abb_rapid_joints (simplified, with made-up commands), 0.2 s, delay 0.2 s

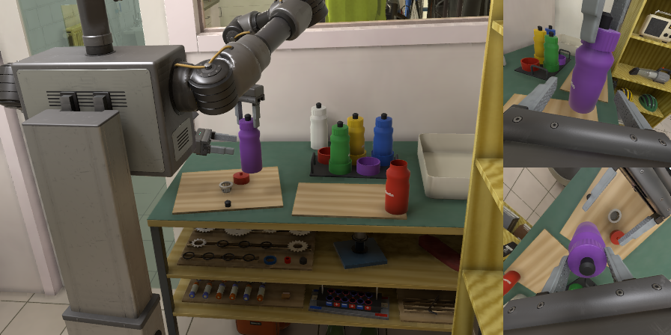R joints 115 30 -117 115 -68 13 -162, 478 -220 275, -1 0 -100, 42 91 -1, 57. L joints 64 15 -108 97 14 -6 -117, 471 -161 198, 18 -97 -18, -98 -19 0, 96. Torso joints 923. Base. Camera -1033 -645 830, 88 25 -41, 24 -97 -7
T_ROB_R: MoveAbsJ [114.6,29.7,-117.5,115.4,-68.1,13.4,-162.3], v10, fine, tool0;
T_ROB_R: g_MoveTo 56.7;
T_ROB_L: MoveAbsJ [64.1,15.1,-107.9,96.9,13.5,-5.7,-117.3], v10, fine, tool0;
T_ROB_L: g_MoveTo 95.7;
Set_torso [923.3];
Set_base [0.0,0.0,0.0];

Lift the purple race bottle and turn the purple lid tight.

T_ROB_R: MoveAbsJ [114.5,29.6,-117.5,115.5,-68.1,13.2,-162.1], v10, fine, tool0;
T_ROB_R: g_MoveTo 46.7;
T_ROB_L: MoveAbsJ [63.1,7.0,-107.7,87.4,13.4,-4.5,-115.5], v200, fine, tool0;
Set_torso [924.5];
